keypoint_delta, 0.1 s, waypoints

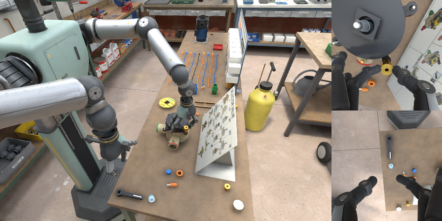R -188 567 372, 0 100 0, 22 -1 98, 36, tips 0 -28 145, 23 99 133, 0 26 147, -23 101 131. L 71 698 677, 1 100 -1, 100 -1 9, 19, tips 0 19 144, 23 -81 144, 0 -18 146, -23 -78 145. Base. Camera 857, -3 65 76, 100 5 0

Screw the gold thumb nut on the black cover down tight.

R500499500502500505500500496t500500500i500504496m500501500r500502499 L500499499485500491514500510t500493498i500499500m500511497r500500499 B500500500
